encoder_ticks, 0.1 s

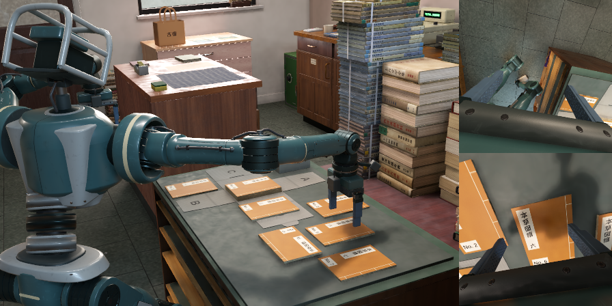R joints 58 99 -70 72 -82 80 21, 282 -690 52, 0 0 -100, -74 -68 0, 110. L joints 108 44 -82 115 111 -102 -63, 369 154 225, 0 0 -100, 67 -74 0, 110. Torso joints 251. Base. Camera -1055 -912 726, 87 36 -34, 37 -93 -5
2706,3176,1252,2868,1118,2962,2281,110,3280,2547,1110,3359,3313,884,1327,110,251,0,0,2048

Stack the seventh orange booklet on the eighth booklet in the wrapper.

2740,3255,1168,2887,1160,2931,2215,110,3280,2547,1110,3360,3312,884,1327,110,251,0,0,2048
